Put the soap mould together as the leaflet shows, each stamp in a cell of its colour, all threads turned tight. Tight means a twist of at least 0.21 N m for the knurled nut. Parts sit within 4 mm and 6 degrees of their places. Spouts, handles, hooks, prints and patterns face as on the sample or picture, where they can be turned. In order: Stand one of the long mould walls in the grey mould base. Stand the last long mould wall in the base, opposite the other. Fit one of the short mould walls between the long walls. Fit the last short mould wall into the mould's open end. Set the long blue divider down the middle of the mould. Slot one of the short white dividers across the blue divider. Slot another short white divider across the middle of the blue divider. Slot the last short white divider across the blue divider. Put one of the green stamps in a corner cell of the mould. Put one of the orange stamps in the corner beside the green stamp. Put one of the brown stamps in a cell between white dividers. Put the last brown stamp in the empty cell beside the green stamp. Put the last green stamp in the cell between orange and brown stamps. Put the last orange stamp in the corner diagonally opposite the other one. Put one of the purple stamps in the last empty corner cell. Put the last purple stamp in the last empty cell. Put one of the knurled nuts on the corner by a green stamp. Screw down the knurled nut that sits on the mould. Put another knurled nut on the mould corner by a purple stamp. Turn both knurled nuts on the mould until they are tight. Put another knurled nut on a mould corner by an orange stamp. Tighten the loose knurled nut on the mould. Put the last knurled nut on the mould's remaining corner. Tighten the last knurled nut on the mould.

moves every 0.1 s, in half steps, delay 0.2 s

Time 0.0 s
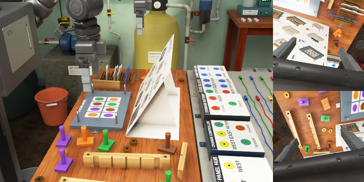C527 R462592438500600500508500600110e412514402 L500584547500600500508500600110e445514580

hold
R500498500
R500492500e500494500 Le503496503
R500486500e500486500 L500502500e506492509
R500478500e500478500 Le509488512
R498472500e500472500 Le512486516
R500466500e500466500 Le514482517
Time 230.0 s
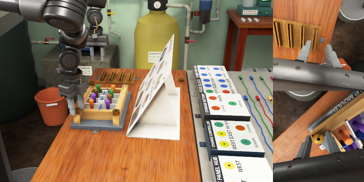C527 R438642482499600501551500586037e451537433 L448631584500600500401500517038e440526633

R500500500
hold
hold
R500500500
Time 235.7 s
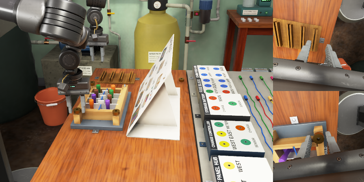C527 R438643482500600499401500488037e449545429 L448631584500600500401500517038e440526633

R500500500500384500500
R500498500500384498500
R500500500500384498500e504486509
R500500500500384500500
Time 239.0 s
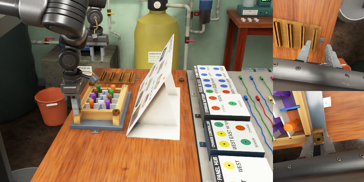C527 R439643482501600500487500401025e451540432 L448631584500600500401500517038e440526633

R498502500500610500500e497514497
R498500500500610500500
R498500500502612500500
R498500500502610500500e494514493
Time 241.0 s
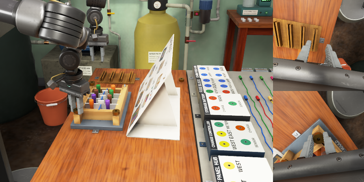C527 R438643482499600499417500556025e449547428 L448631584500600500401500517038e440526633

R500498498 L585504505500446500500
R501484496 L597502505500440500500
R503468487 L599504504500436500500
R509458469 L601504504500434498500
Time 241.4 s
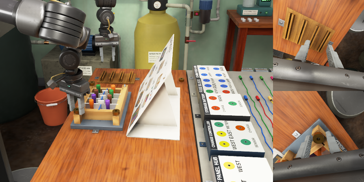C527 R438642482499600499418500557038e449547428 L463631585500600500401500485044e441527631

R515458447 L601504504502434498500
R524468423 L603502503502436498500
R530480405502500500500e460470405 L603502503500436500500
R533488392e450472398 L601504504500436500500
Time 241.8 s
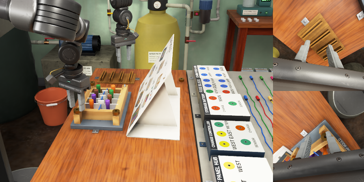C527 R440635475499600499418500557038e448541422 L482632586500600500417500444044e445531624

R535488392 L595504503502440500500
R533490394 L581504504502450498500
R531490401500500498500 L562502504502460498500
R526492414 L536500504502478498500
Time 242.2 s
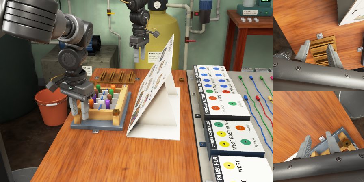C527 R447632454499600500418499557038e439536403 L502633586499600500447499415044e450536609

R519492432 L515500501
R512494460 L504500501500500498500
R505496485
L500500502
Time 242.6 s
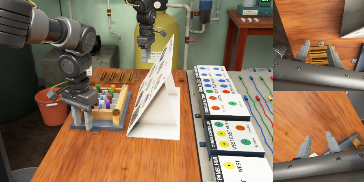C527 R452631438500600501418500557038e429533390 L508633587500600500460500409044e452540598

hold
hold
R500500502 L498498502
R503500503 L497500505500498500500 B500500497
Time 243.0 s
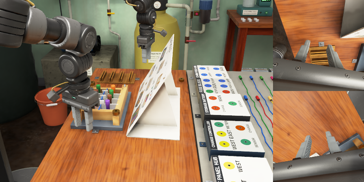C527 R452630437500600500418500557038e428533389 L508633587500600500459500409044e452540598

R503500505500498500500 L496500509 B500500494
R504500507 L496500509 B500500491
R506500509500498500500 L494500512500498500500 B500500489
R509500512500498500500 L492500518500496500500 B500500485
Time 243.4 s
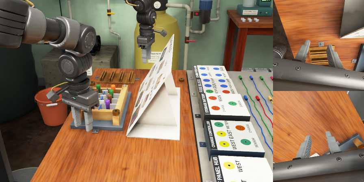C527 R452630437500600500418500557038e427533389 L508633586500600500459500409044e452540599

R512500516500496500500 L489500525 B500500483
R515500519500494500500e519496520 L489498531500496500500 B500500481
R518500525500492500500e525496527 L486498538500494500500 B500500480
R521498528500492500500e527494529 L483500543500492500500 B500500478
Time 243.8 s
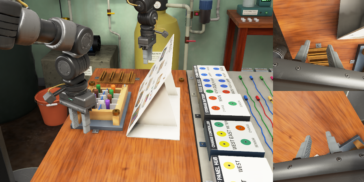C527 R450631435500600500419500559038e424533388 L510633583500600500457500410044e455539599

R524500532500492500500 L480502548500490500500 B500500477
R526500533500492500500 L479502552500490500500 B500500476
R527498537500492500500 L479498554500490500500e490486556 B500500475
R527500537500490500500 L478500556500492502500 B500500475
